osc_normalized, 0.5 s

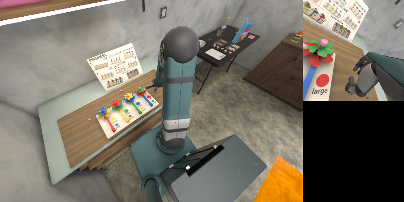R 474 -162 86, 0 1 -100, 91 -40 0, 11, tips 17 28 106, 17 65 108, 6 44 73. Base. Camera 1 138 752, 48 -27 -84, -49 -87 0

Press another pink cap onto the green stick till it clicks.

[-0.344, -0.618, -0.235, 0.001, 0.003, -0.400, 0.77, 0.000, 0.000, 0.000, 0.000, 0.000, 0.000, 0.000, 0.000, 0.000, 0.000, 0.000, 0.000]
